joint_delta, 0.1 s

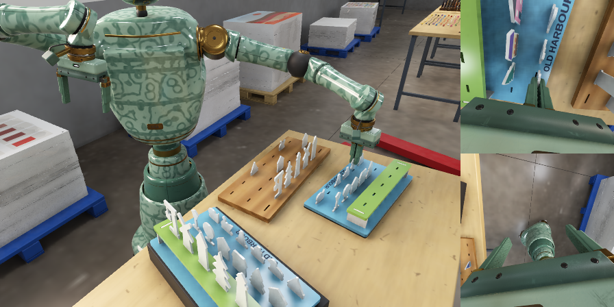R joints 124 24 -96 101 -112 122 -130, 438 -105 312, 2 -16 -99, -28 -95 15, 110. L joints 35 75 -30 57 110 -99 -41, 377 688 54, -1 0 -100, -72 -70 1, 3. Torso joints 320. Base. Camera 1254 264 627, -86 1 -52, 3 100 -3

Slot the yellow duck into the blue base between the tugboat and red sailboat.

L510490499486491498493497 B500500500
